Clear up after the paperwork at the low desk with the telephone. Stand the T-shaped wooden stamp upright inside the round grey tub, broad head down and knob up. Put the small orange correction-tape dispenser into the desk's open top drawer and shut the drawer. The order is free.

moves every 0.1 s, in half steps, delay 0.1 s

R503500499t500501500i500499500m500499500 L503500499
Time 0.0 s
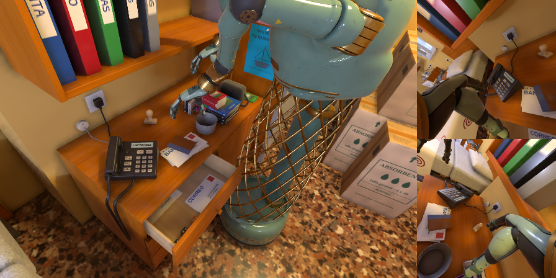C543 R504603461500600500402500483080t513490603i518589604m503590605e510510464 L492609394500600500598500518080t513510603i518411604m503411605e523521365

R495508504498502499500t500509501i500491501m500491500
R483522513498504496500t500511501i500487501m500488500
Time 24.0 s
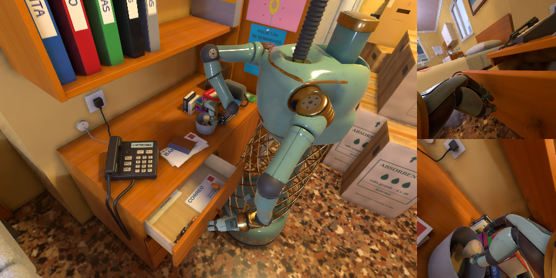C543 R509652456487592537438463570054t513506605i518573606m504573606e508577444 L518697343453582533583529548005t513470605i518452606m504451606e552617334

R489442463 L468498523
R488454465 L455498534
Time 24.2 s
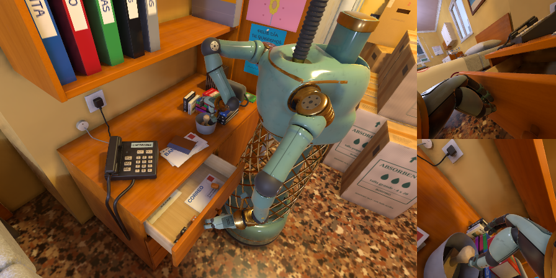C543 R508646453487592537438463569059t513503605i518575606m504576606e509571444 L516697345453582533583529548004t513470605i517454605m504451606e550617335

R491470476e514466483 L445498542
R494486490e512478484 L439498546i501496501
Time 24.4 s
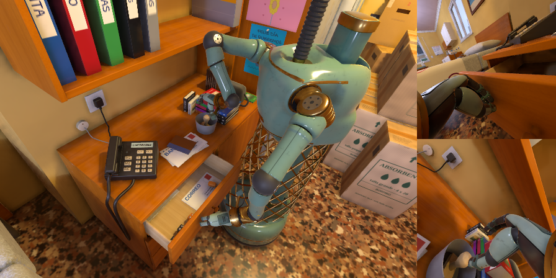C543 R506640448487592537438463570060t513503605i518575606m504576605e510566444 L511697348453582533583529548004t513470605i517455604m504451606e548617337

R499496497 L438498547i501495501
L438498547
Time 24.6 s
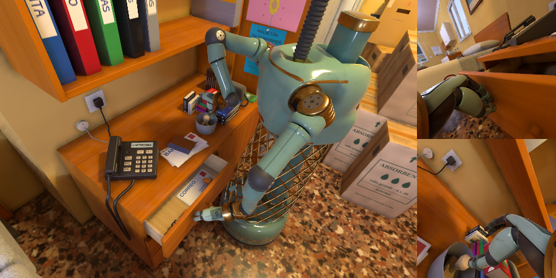C543 R506638447487592537438463570060t513503605i518575606m504576605e511563442 L504697352453582533583529548004t513470605i517455604m504451606e546617340

L439496546i501495502
L446496541i501495502
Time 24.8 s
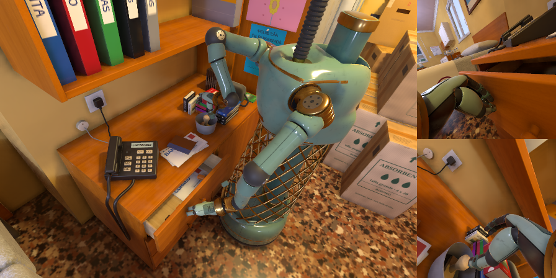C543 R506638447487592537438463570060t513503605i518575606m504576605e512563442 L498697357453582533583528548004t513470605i518454604m504451606e543617344

L456496532i501495502
L468496523i501494502
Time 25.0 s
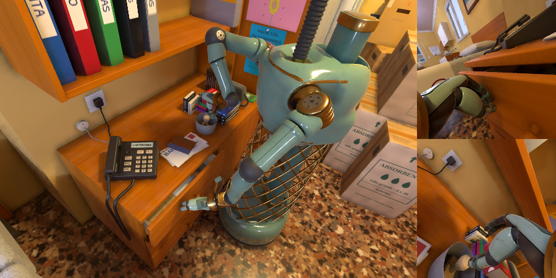C543 R506638447487592537438463570060t513503605i518575606m504576605e512563442 L492697361453582533583528548004t513470605i518453605m504451606e541617347

L479496516
L487498511
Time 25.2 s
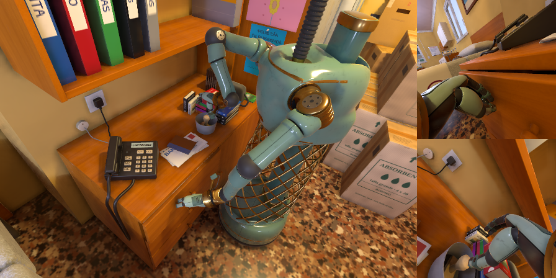C543 R506638447487592537438463569060t513503605i518575606m504576605e512563442 L488697364453582533583528548004t513470605i518453605m504451606e540618350

L490498510i500494501
L491498508
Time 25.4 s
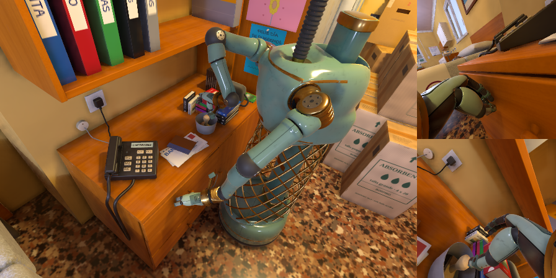C543 R506638447487592537438463569060t513503605i518575606m504576605e512563442 L487697365453582533583529548005t513470605i518453605m504451606e540618351

L491498508
hold
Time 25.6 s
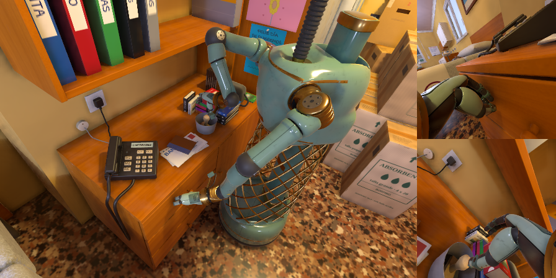C543 R506638447487592537438463569060t513503605i518575606m504576605e512563442 L486697366453582533583529548005t513470605i517453605m504451606e540618351

hold
L497498505i501492503
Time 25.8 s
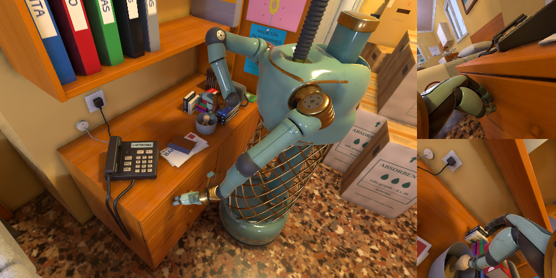C543 R506638446487592537438463569060t513503605i518575606m504576605e512563442 L485697366453582533583529548004t513470605i517454604m504451606e540618352

hold
Li502491503
